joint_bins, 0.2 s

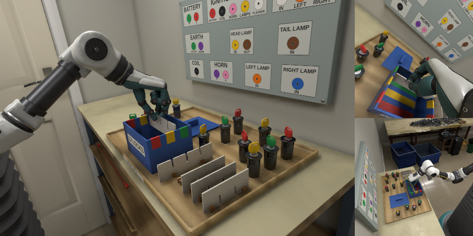R joints 22 17 105 13 -81 5, 550 -320 969, 12 -2 -99, 99 -4 12, 0, tips 15 40 124, 24 52 126, 6 53 125, -10 43 56, -22 42 51. Torso joints 391. Base. Camera 318 -825 1163, 47 81 -35, 84 -54 -11

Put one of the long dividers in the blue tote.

125 128 128 127 133 128 0 128 128 128 128 128 128 128 128 128 128 128 128 128 128 128 128 128 128 128
